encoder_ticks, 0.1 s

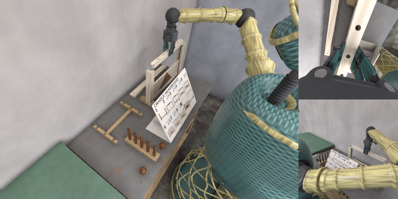R joints 121 55 73 110 109 93 -41, 674 -264 338, 0 0 -100, -100 -7 0, 28. Torso joints 556. Base. Camera 163 591 919, 42 -53 -74, -78 -63 2
3424,2670,2884,3297,3294,3103,1579,28,556,0,0,2048

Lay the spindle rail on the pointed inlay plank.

3418,2672,2883,3302,3288,3097,1581,0,557,0,0,2048
